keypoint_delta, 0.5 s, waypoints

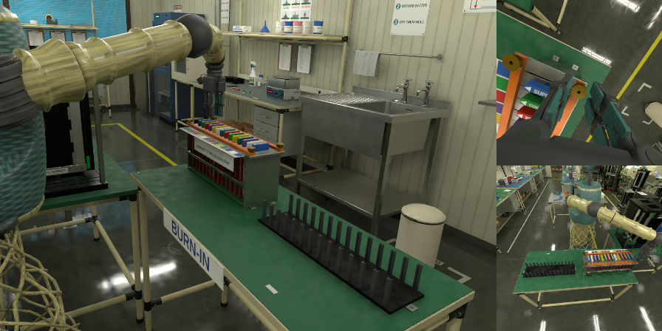R -131 308 1610, 0 100 0, 75 0 66, 32. Base. Camera 538, 1 32 95, 100 -4 0

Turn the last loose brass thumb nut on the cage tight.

R500501500548499482453499516
